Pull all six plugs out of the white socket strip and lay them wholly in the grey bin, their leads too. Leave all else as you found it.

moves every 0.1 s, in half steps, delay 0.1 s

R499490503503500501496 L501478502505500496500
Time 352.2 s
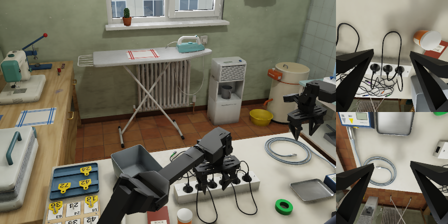C529 R630653467500600499405500468066 L539669413499600499405498469066

R483490497 L497470508508506488500
R456492489503498501492 L489460514514514478500
R415494477 L475434527526526462500
R376498469503496503492 L461408540540536444500
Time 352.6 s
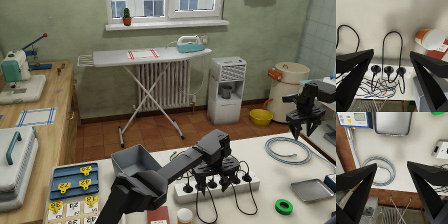C529 R626653465501600498405500469055 L538669414505600501403505476066

R348500462503498503500 L452394548552542437500
R334502459503500503493 L446392551560546435500
R329502457503502503500 L447392548569546440500
R328504455503506503495 L451394547575546444500
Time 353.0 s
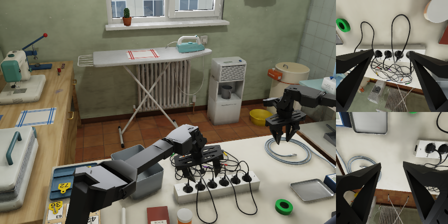C529 R602655458501600499405501470040 L531658422539589522408538510066

R341518456503508503500 L451396547581542450500
R361538460503510503500 L451398547583540455500
R397556472 L446398546587534460500
R435564488 L445398543589530464500
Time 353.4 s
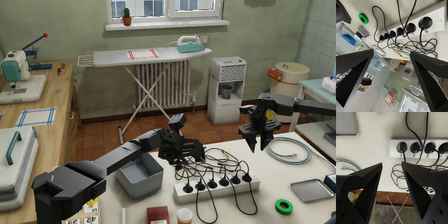C529 R580661451502600499403501475035 L523647429566563540427542554066

R465550501 L444398541589524468500
R486530504502502504500 L444400541590520470500
L449404537583514475500
L456414529571508478500
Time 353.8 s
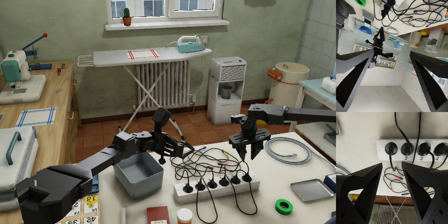C529 R576668451500600500403500475035 L515636436580531552442514581066

L469430519549504482500
R498496501
L492468502511500491500
hold
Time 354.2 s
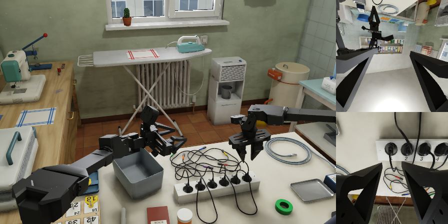C529 R576668451500600500403500475035 L511630438582515555444500583066

hold
R498500501
R505518496498504505500
R510540493494508507500
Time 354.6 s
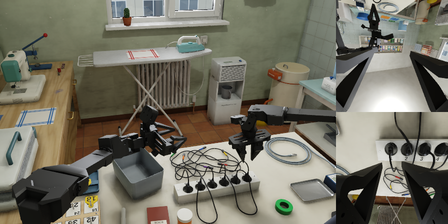C529 R576669450500600499403500476035 L511629439582514555444500583066

R514560492493510510500
R513568494493510510500
R507570497
R501568497498504505500
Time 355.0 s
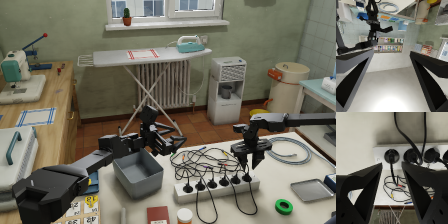C529 R578680449497600495402496480035 L511630439582514555444500583066

R500558500
R498544501
R499526503
R499512503
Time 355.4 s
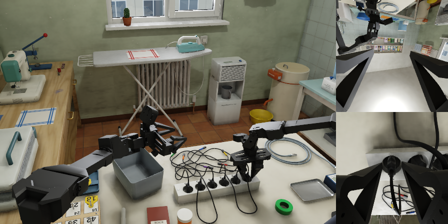C529 R578689448496600495402495481034 L511630438582514555444501583066

hold
R499506503501502502466
hold
R502506504500502500500
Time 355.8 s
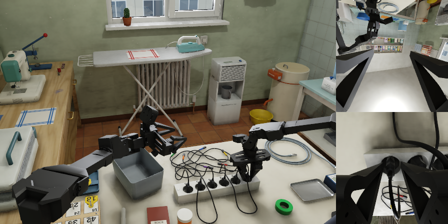C529 R577689448494600495402493481024 L511630438582514555444501583066

hold
hold
hold
hold
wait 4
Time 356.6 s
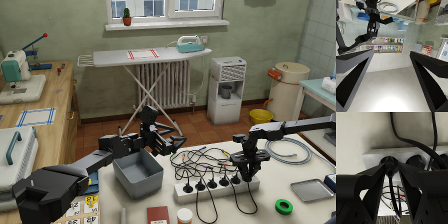C529 R577689448494600495402493482021 L511630438582514555444501583066

R506506504
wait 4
R493486503503500503500
R490468507505500506500
R488460508506500508500
R486452508
R486444508
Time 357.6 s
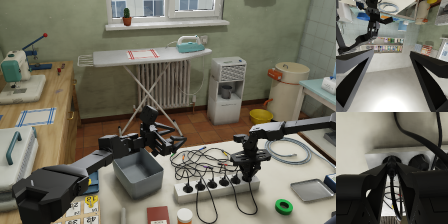C529 R578689449495600495402495482013 L511630438582514555444501583066

R486436508
R486430508
R486424508
R489418509
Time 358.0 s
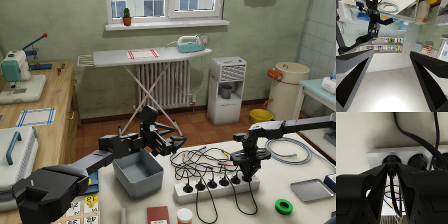C529 R578686449496600494402495482013 L511630438582515555444501583066

R493412508
R501402502
R508384498506496508500
R498362495509478511500
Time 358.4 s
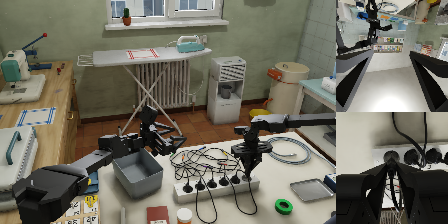C529 R578677449495600495402494482013 L511630438582515555444501583066

R483350492514452516500
R455350494522418519500
R431356494530390522500
R416362494535374524500
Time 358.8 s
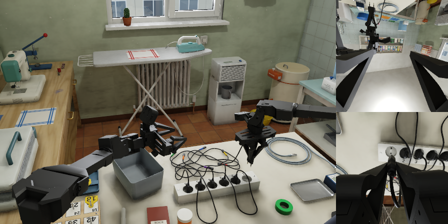C529 R575658448491600498412491453013 L511630438582515555444501583066

R407368494539368524500
R403374496545368521500
R400368493552372522500
R398352494560384530500
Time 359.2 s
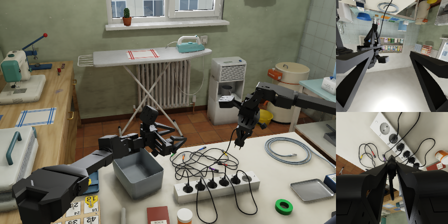C529 R561640447477597507470500405013 L511630438582515555444501583066

R399336491565400541500
R406322492568420553500
R413310492568438563500
R419300491568454572500
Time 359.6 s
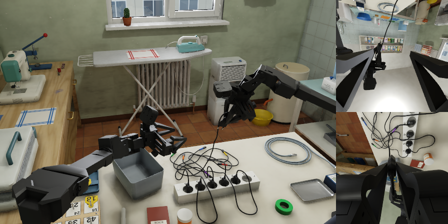C529 R546618446452585519523533408013 L511630438582515555444501583066

R427284489567464579500
R439272486566472582500
R450274483565478580500
R465302481556484569500
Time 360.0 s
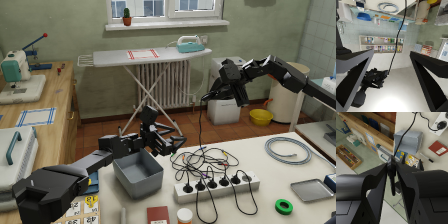C529 R531592446421553530521570432013 L511630438582515555444501583066

R478332481544488557500
R495378485528494538500
R505420491515498524500
hold
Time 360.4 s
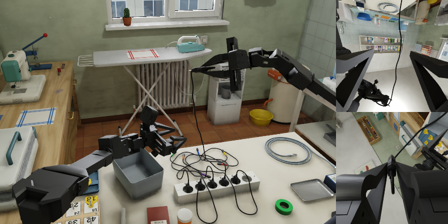C529 R526572444409524533505586450013 L511630438582515555444501583066

hold
hold
hold
hold
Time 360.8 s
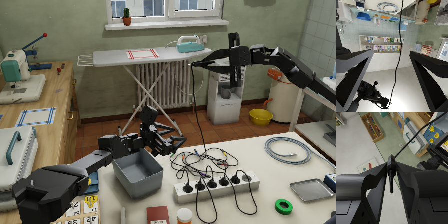C529 R526570444408522533503587451013 L511630438582515555444501583066

hold
hold
hold
hold
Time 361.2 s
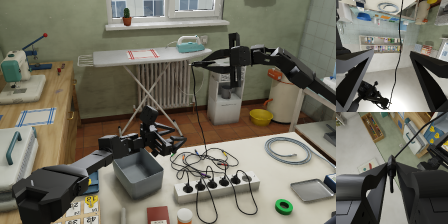C529 R526570444408522533503587451013 L511630438582515555444501583066

hold
hold
hold
hold
